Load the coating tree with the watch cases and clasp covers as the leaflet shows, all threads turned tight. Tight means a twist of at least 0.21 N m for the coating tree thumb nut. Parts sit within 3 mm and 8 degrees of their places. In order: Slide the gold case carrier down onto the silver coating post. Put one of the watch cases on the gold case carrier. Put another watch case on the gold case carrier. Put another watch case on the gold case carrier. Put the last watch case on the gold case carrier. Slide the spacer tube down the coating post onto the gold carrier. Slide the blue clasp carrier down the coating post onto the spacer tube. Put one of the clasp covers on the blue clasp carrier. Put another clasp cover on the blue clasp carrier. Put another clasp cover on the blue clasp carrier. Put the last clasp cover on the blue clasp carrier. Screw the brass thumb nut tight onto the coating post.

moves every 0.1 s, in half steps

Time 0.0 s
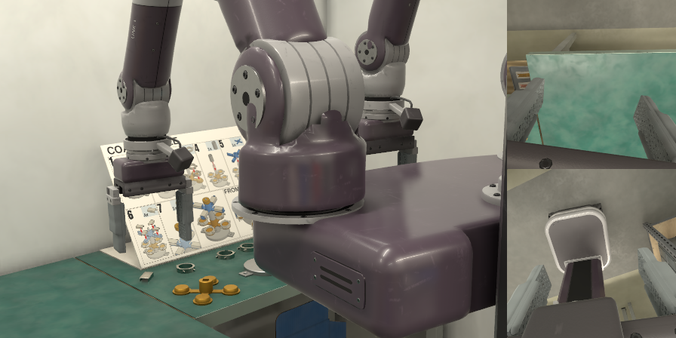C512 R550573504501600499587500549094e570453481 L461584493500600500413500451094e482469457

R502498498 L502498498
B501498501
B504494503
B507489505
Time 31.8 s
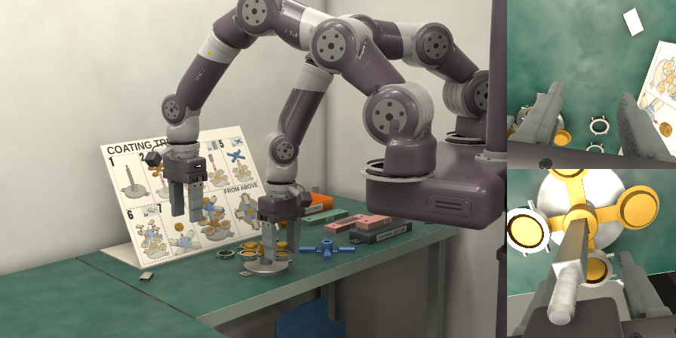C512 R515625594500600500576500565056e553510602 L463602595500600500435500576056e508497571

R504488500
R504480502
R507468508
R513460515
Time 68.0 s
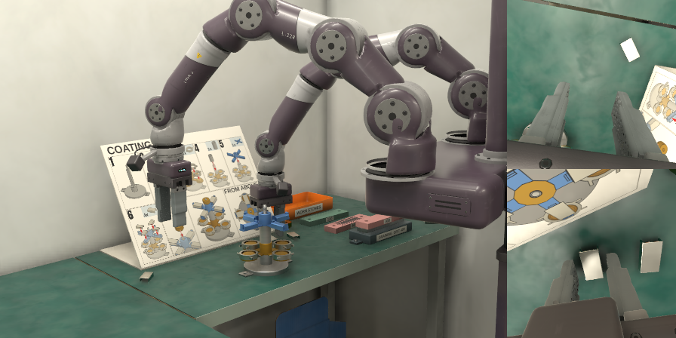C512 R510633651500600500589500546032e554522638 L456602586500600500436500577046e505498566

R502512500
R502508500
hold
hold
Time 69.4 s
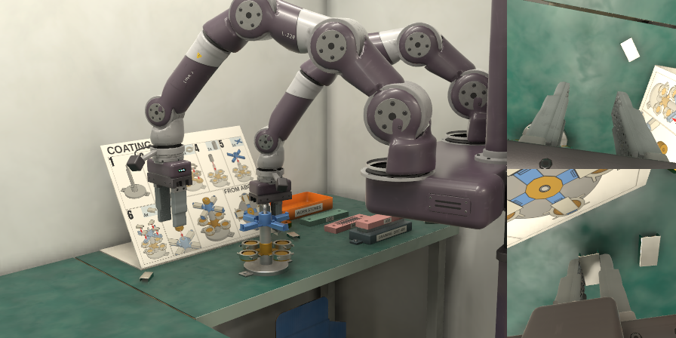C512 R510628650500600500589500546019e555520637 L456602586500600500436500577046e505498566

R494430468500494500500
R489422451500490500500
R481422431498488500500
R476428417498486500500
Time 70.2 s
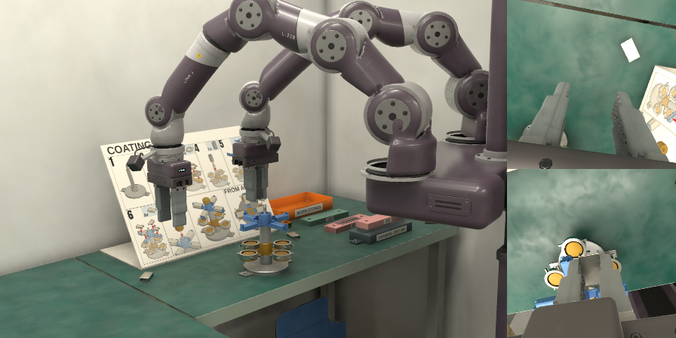C512 R501600619500600501578499562019e558503619 L456602586500600500436500577046e505498566

R484486447498490500500
R491500462498494500500
R497508480
R499512492500498502500
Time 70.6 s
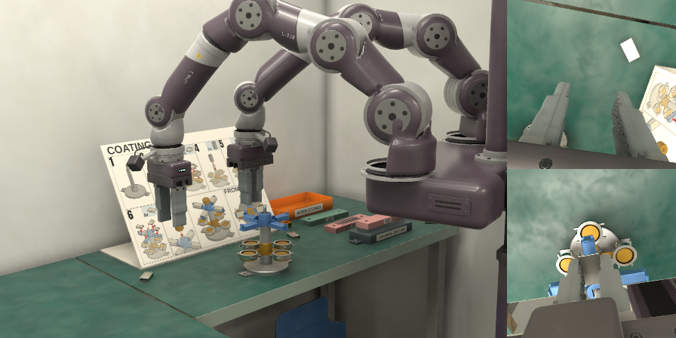C512 R499600612500600500576500565019e557504615 L456602586500600500436500577046e505498566

R502508498
hold
hold
R502506500
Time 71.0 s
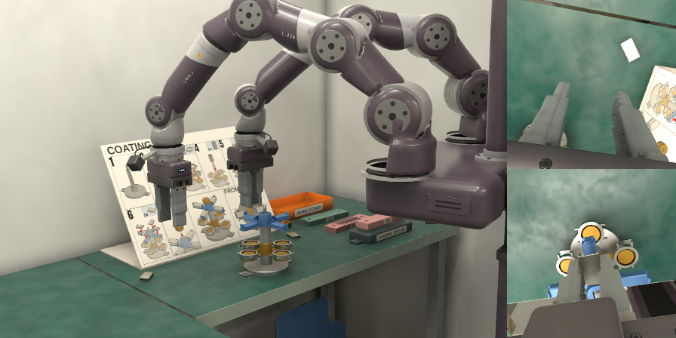C512 R499602612500600500575500566019e556505614 L456602586500600500436500577046e505498566

R502514500
R502518500
R502516500
R504514500
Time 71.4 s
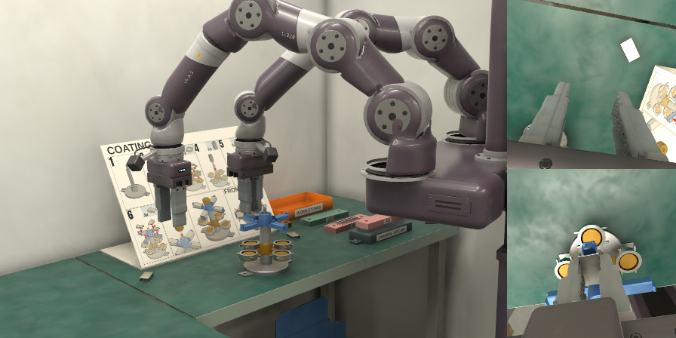C512 R498606612500600500575500566019e555507614 L456602586500600500436500577046e505498566

R504512500
R502510500
R502508500
R502506500
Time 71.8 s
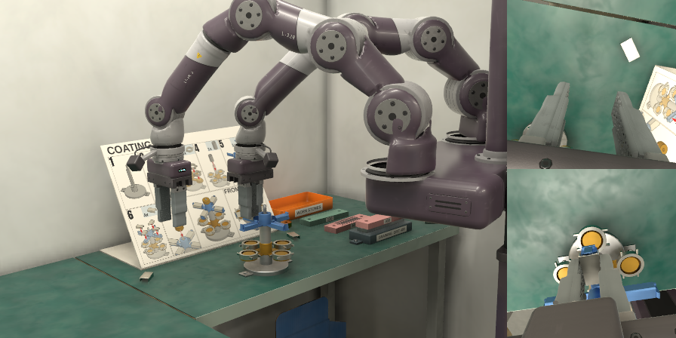C512 R498608612500600500575500566019e555509614 L456602586500600500436500577046e505498566

R504504502
R504502502
hold
hold
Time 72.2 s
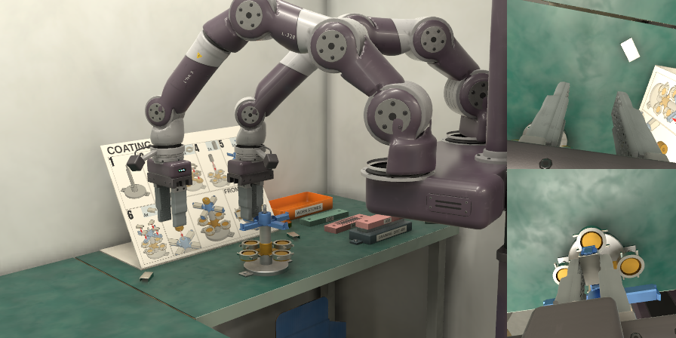C512 R499609612500600500575500566019e554509614 L456602586500600500436500577046e505498566

R502500500500500500510
R502500500500500500509
hold
hold
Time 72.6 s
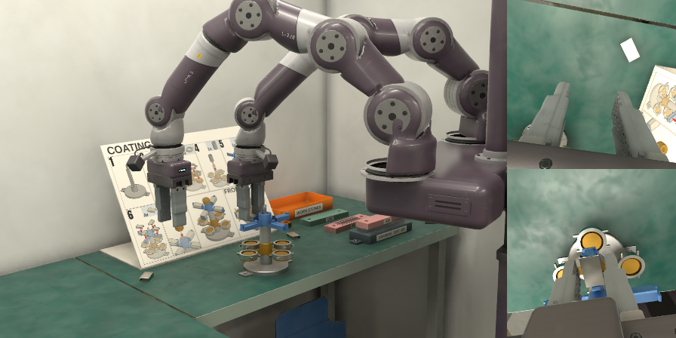C512 R498609612500600500575500566028e554509614 L456602586500600500436500577046e505498566

R504492500
R504482500
R504468504
R507456510500502500500
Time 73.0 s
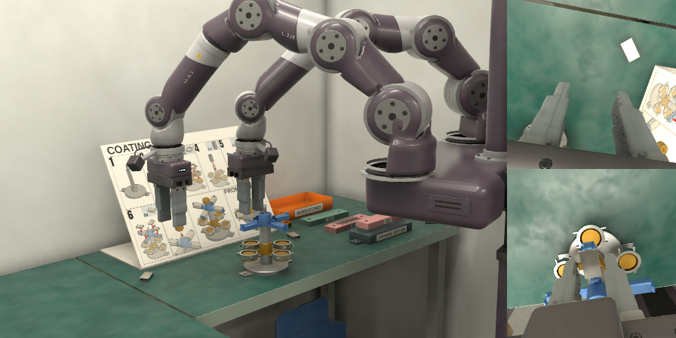C512 R499604612500600500575500566028e555507614 L456602586500600500436500577046e505498566

R516460523500504500504
R527474540500508500500
R536498560500512500500
R543530575500514500500
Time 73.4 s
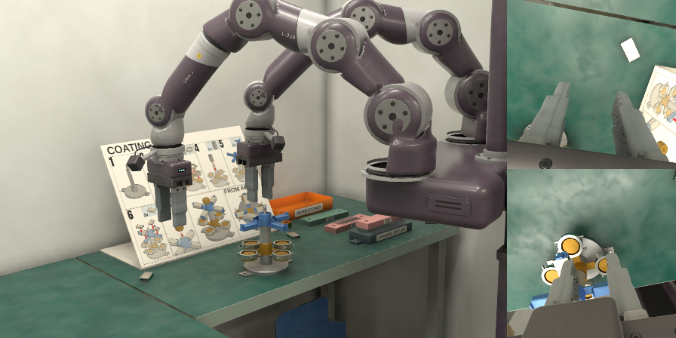C512 R505601622500600500580501560032e560501619 L456602586500600500436500577046e505498566

R550552585500516500500e511518547 Le496502500
R554562593500518500500
R554564593500518500500
R554566591502518500500
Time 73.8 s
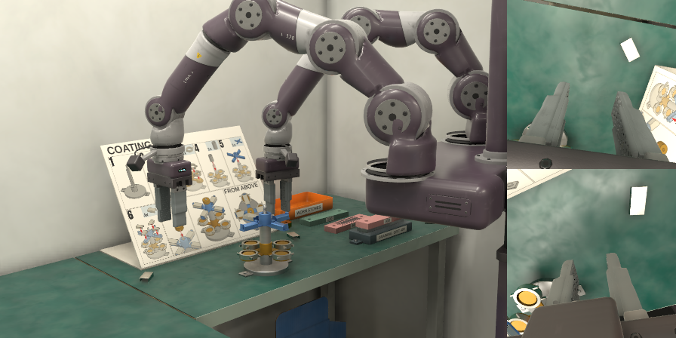C512 R516615642500600499587501549032e562505630 L456602586500600500436500577046e505498566

R550560583502516500500
R541550571502514500500
R532536552502510500500
R520522533502506500500
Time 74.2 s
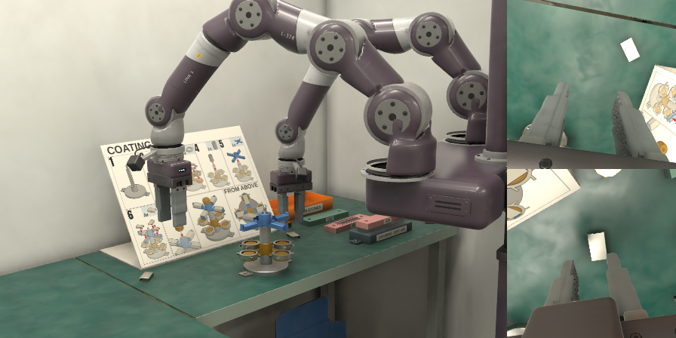C512 R524625656500600499592500540032e562511641 L456602586500600500436500577046e505498566

R513512517502504500500
hold
hold
hold
hold
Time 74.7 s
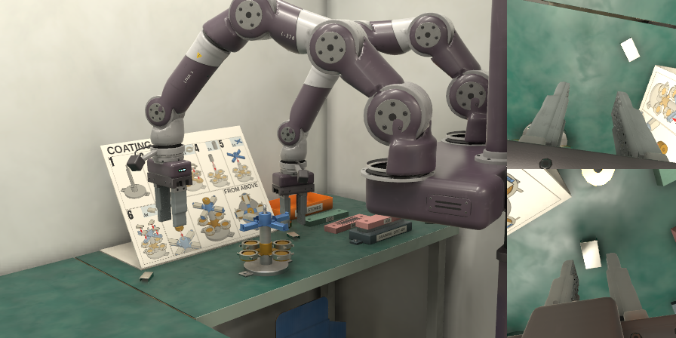C512 R525627658500600500592500539032e563513642 L456602586500600500436500577046e505498566

R500506500
R500512500
R502518500500502500500
R502524500
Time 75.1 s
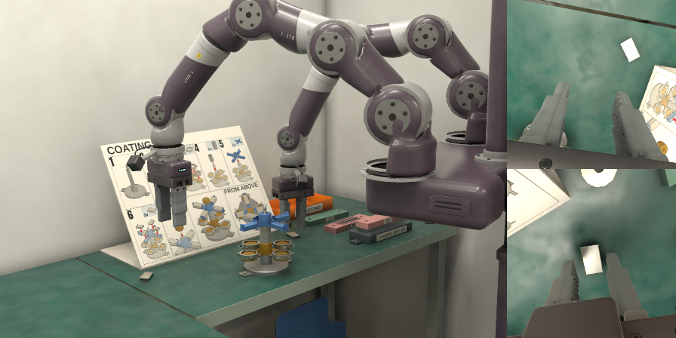C512 R524630658501600500592500538032e562515642 L456602586500600500436500577046e505498566

R502522502
R502518500
R502512500
R502508500
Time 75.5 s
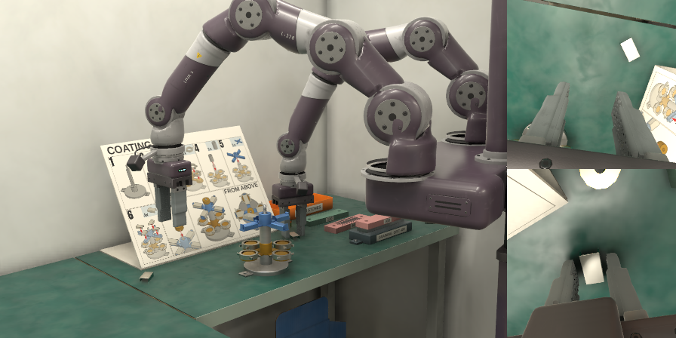C512 R524634658501600500592500538032e560518643 L456602586500600500436500577046e505498566

hold
hold
R502498500500500502468
hold
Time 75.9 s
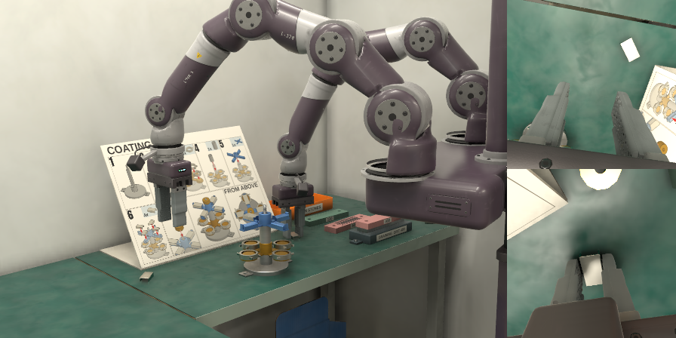C512 R524635658500600500592500538019e560519643 L456602586500600500436500577046e505498566

hold
hold
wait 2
R502488498 L498504502500494500486
R502474496500504500500 L490514505500486500500
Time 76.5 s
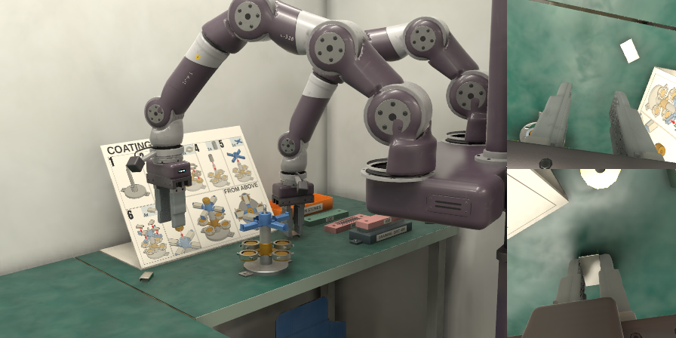C512 R524633658499600500593500538019e561518643 L455603586501600500433500575032e504499566

R499458484500512498500 L480530507500472500500
R496444468498522500500 L471546510500458502500
R491432449498538500500 L461560515500446502500
R487422431498554500500 L457568517500438502500
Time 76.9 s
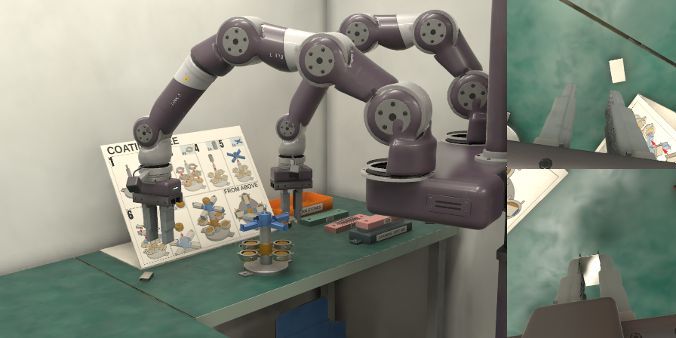C512 R522620649499600500599501516019e563509637 L448615589501600500412500548032e498510569

R484420413498566500500 L459564515500440502500
R483424401498574498500 L465552512500450502500
R481426397498578498500 L479534509500466502500
R481430397498576500500 L488520507500480502500
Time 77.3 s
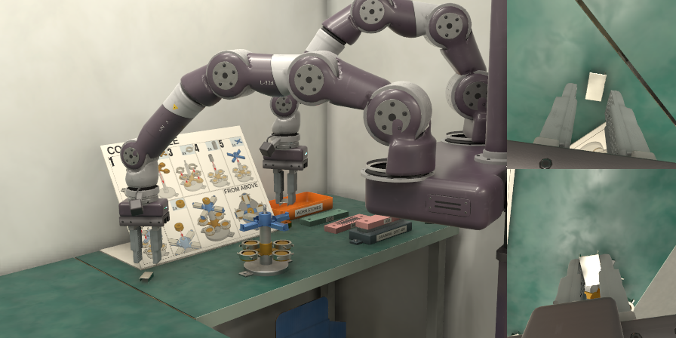C512 R518604628500600501592500461019e567497624 L441625591500600500401500517032e493525571

R484448407498568500500 L496508502
R487468421496560500500
R490490443496546502500
R493506460498530500500
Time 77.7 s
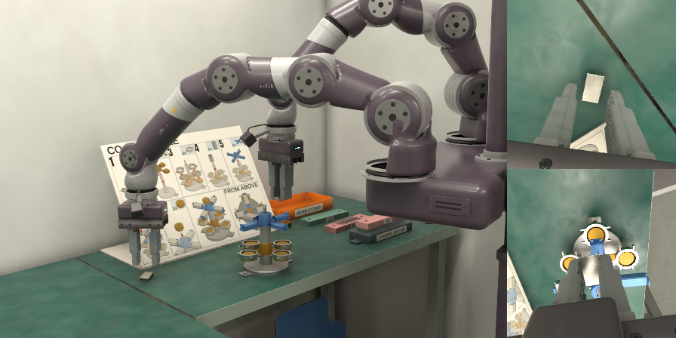C512 R515599612500600500569500428019e568494615 L441626591500600500401500515032e493527571

R497516478500516500500 L502498502
R501518492
R504510500 L502496500500498500500
hold
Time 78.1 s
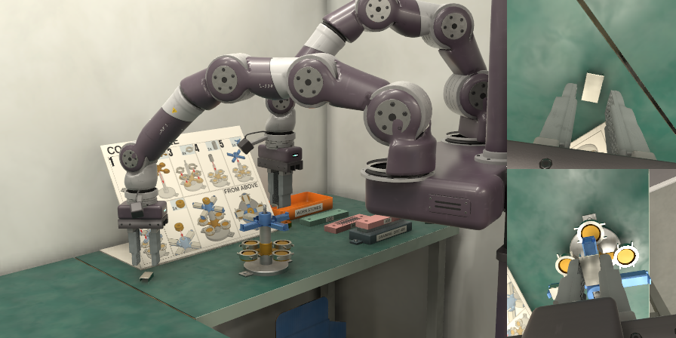C512 R515602611500600500566500425019e566496614 L440626591500600500401500514032e493527571

hold
hold
R502506500 L502506502500502500500
R500512502 L502512502
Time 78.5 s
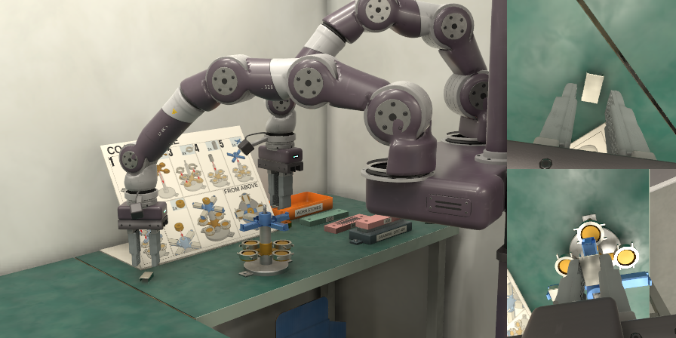C512 R515603610500600500566500425019e566497614 L440627591500600500401500515032e492528571

R500514502 L502518502500502500500
R502516500 L502522502
R504514500 L502522502500502502500
R504512500 L502518500
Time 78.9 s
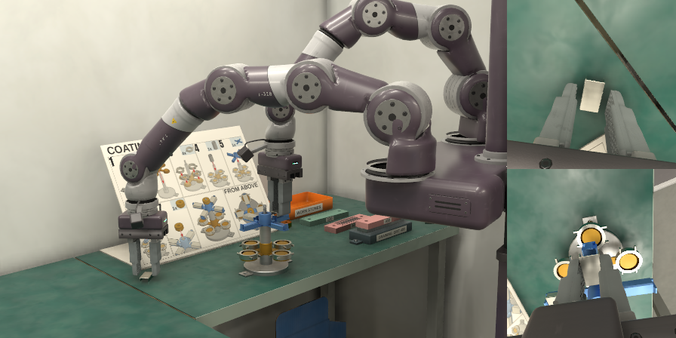C512 R515606611500600500566500425019e564499614 L440632592500600500401500516032e492532571

R504510502 L502512500
R502508502 L502506500500500500468
R502506500 L502502500
R502506500
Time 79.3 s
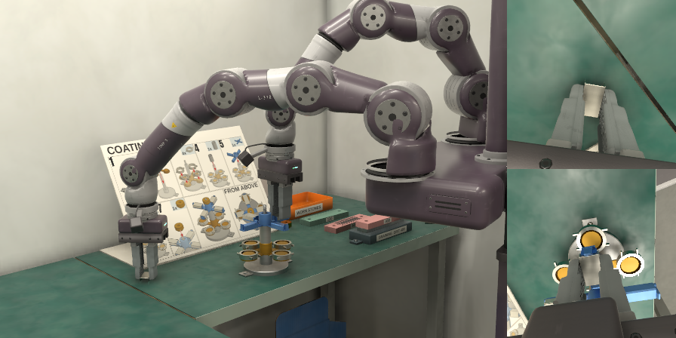C512 R515608611500600500566500425019e563500614 L440634592500600500401500516019e492534571

hold
hold
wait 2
R502500500500502500510
R502500500500502500509
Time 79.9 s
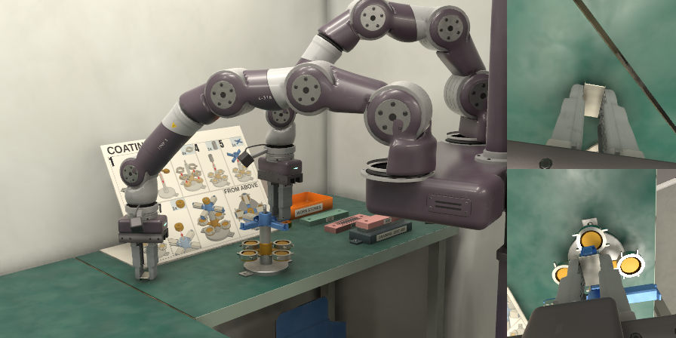C512 R515609611500600500566500425029e563501614 L440634592500600500401500516019e492534571

hold
hold
R504492500 L502494502
R504482502 L504486502
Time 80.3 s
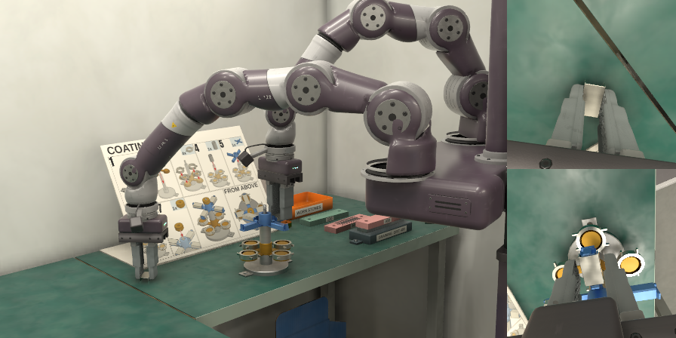C512 R515608611500600500565500424028e563500614 L440633592500600500401500516019e492534571

R506468504 L510470501500502500500
R510456505 L520456501500508500500
R523450515500504498504 L538444501500514500500
R542454527502508498500 L556436504500518500500
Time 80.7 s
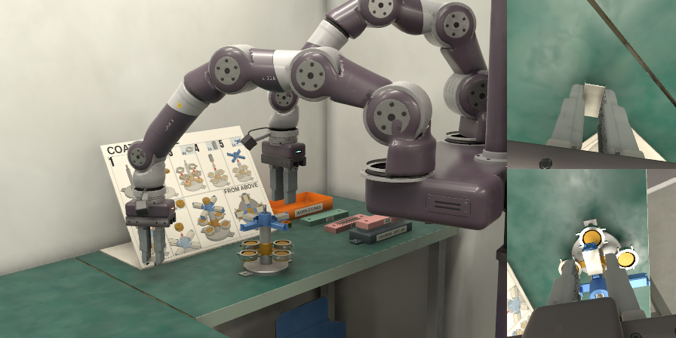C512 R518599613501600500564500423032e568494615 L446624592499600500403499524019e494523571

R559468542504512496500 L574434505500524500500
R576488555504518494500 L591436506500530498500
R590504564504520494500 L601438507498534498500
R599514570505520492500 L605440507498536498500
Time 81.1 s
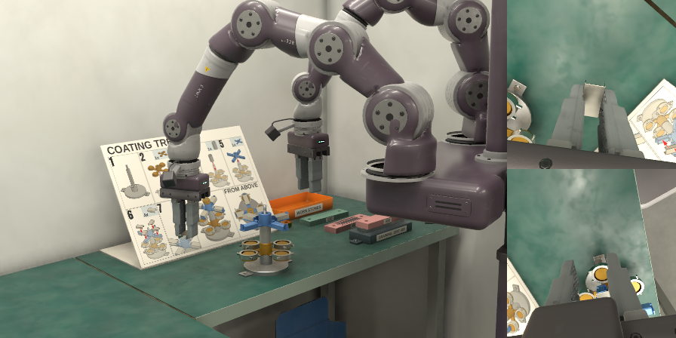C512 R535597626504600502553500415032e577487620 L465610594499600500411499545019e505502572

R603520571505522492500 L605442507500538496500
R603522571505522492500 L603444507500538496500
R603520571505522492500 L597454506500534498500
R603520571505522490500 L584470504500530498500
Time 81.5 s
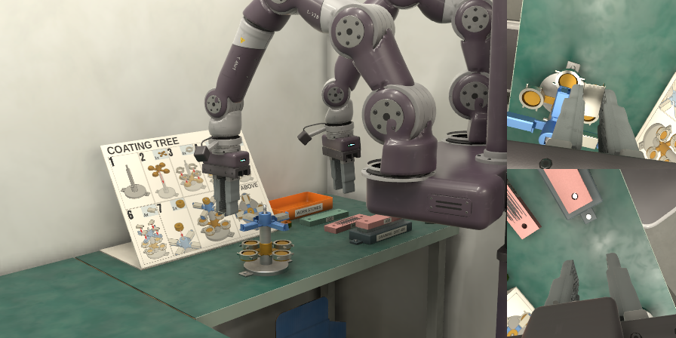C512 R557601641510599504538500408032e585485627 L487599596499600500426499568019e520487572

R601520571505522490500 L568486503500524498500
R601522571503522490500 L548498503500516498500
R601520571503522492500 L530506502500510498500
R603520571505522490500 L516512501
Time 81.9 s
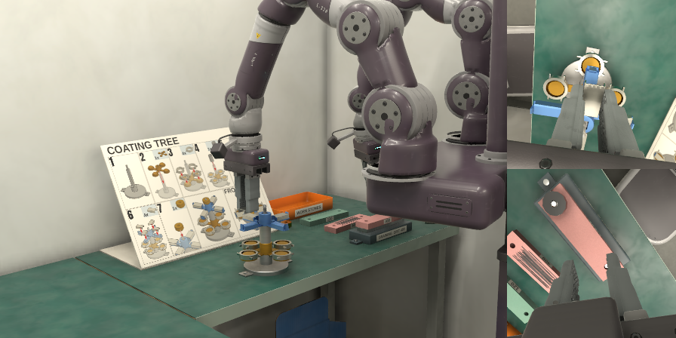C512 R579606657517599503522499403032e591486637 L496600596500600500434500575019e526484572

R603520569505522490500 L506512500500502500500
R605520569503522490500
R603520567503520490500
R601520567503520490500
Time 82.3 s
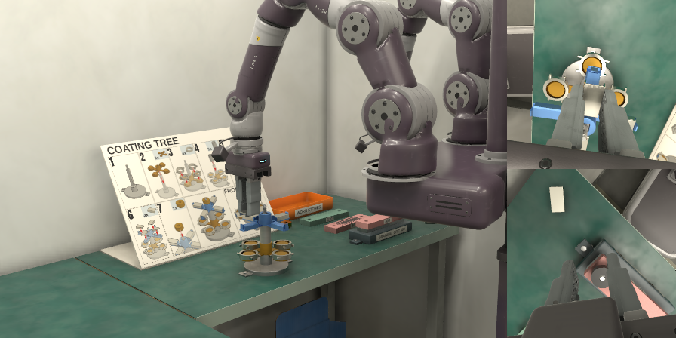C512 R600611672523597500506499400032e599489649 L496601597500600500435500576019e526485573

R592528562503520490500
R578538553503516490500e518524525 Le492494507
R559544538501512492500e520550537
R540548525502508496500e513544539
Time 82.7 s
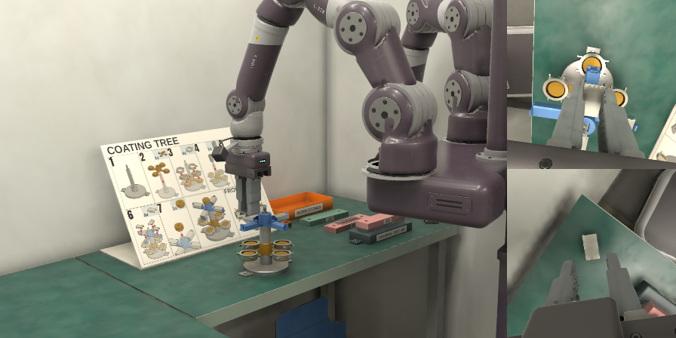C512 R615620683528596497494498400032e607498660 L496601597500600500435500576019e525484574

R523542515e504538528
R508530505502500498500e499530512 Le498498504
R502518500502500498500
hold
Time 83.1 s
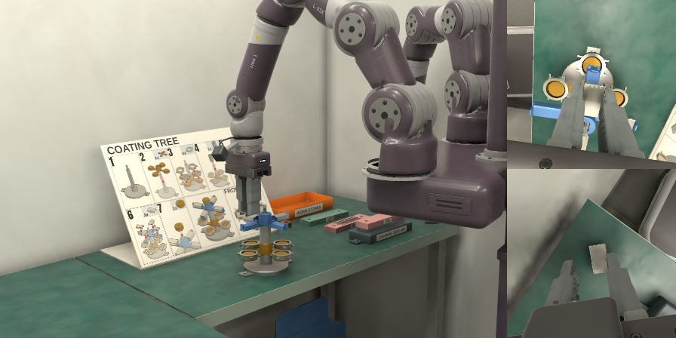C512 R617626684529596497493499400032e607505664 L496601597500600500435500576019e525484574

L502500498
hold
hold
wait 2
R500498496 L498500496
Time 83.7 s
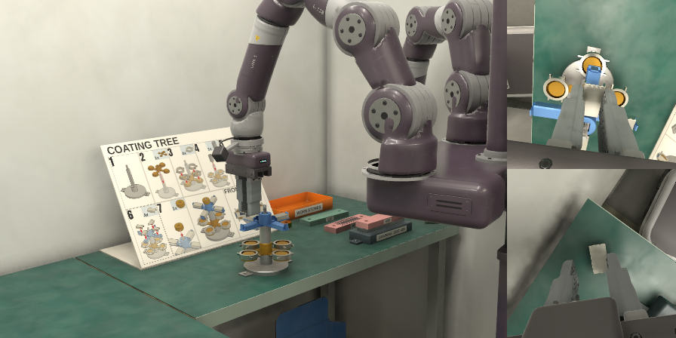C512 R617626684529596498493500400032e607505664 L496601597500600500435500576019e525484574

hold
R500498498
hold
hold
R500506496 L502504498
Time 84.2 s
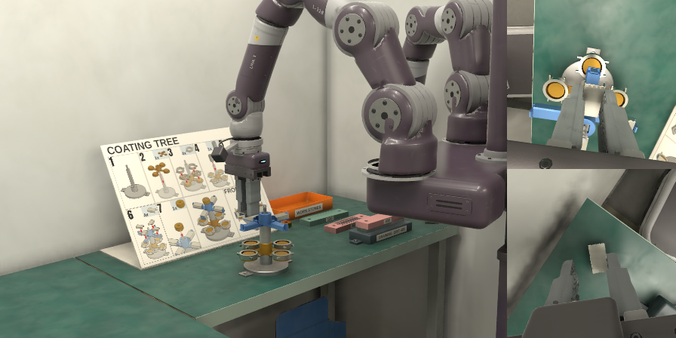C512 R617626684529596498493500400032e607505663 L496601596500600500435500576019e525484574

R499512492 L502510498
R497518490500502500500 L502514498500498500500
R497522490 L502516496
R500522494 L502516496
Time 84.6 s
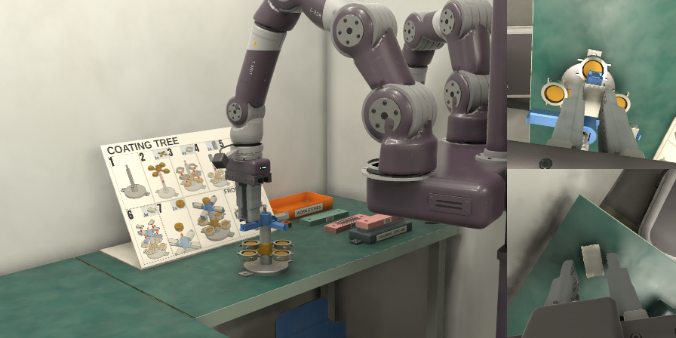C512 R616631682529596497493500400032e606508664 L496605596500600500434500575019e523486575

R502518496 L500512498
R500512498 L500510500
R500506498500500500468 L500508498
R500502500 L500506498
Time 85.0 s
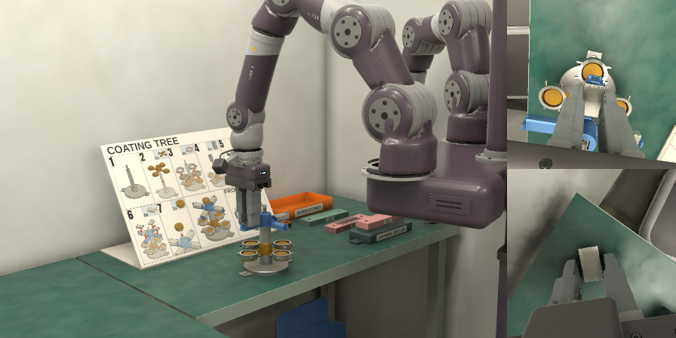C512 R616633682529596497492499400019e606511665 L496607596500600500434500575019e522488576

L502506498
hold
hold
hold
hold
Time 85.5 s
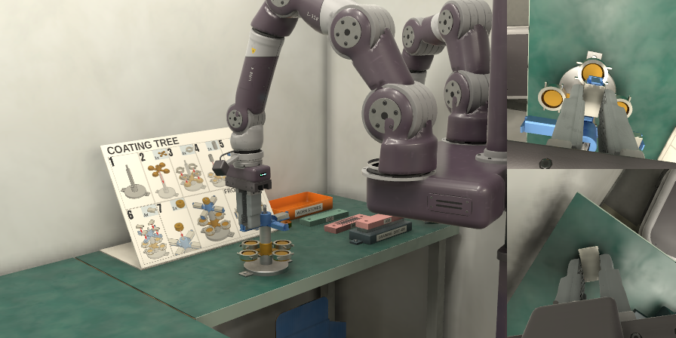C512 R616633682529596497493499400019e605511665 L496608596500600500434500575019e521489576

L500500498500500500510
L500500498500500500509
hold
hold
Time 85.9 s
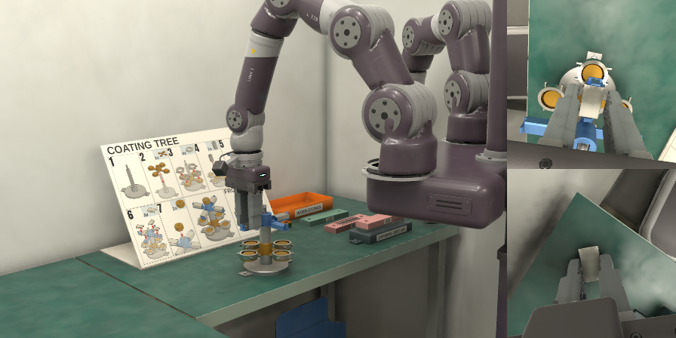C512 R616633682529596497493499400019e606511665 L496608596500600500434500575028e521489576

R502494498 L502492500
R502484498 L502482500
R500464496 L498470494
R498444494500498500500 L493456490
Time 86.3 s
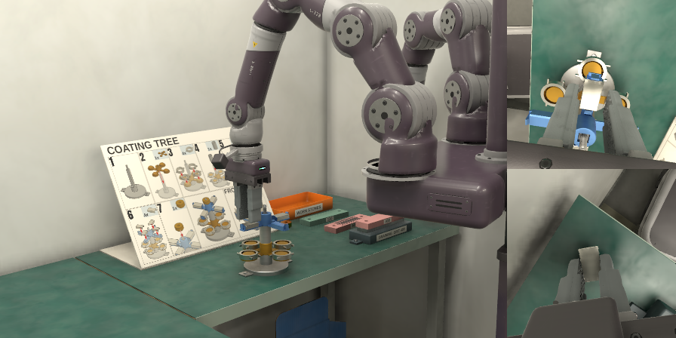C512 R616628682529596498493500400019e606508664 L496603596500600500434500575028e523486575

R487432487500490500500 L483450481
R472428474500482500500 L468454466
R453434459500470500500 L447466449
R434450442498456500500 L430486435
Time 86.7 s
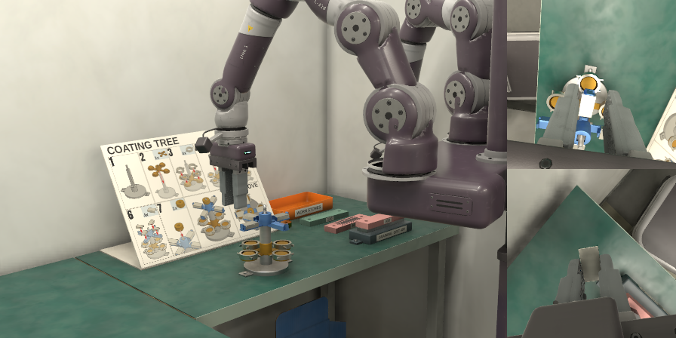C512 R608613676529596504512501401019e604495653 L487595587500600500434500575028e524481567

R419464429498446500500 L421504427
R410476420498440500500 L417512423
R406484418498438500500e456480437 L423512427e473516480
R404484416496438500500 L438510438e462524468
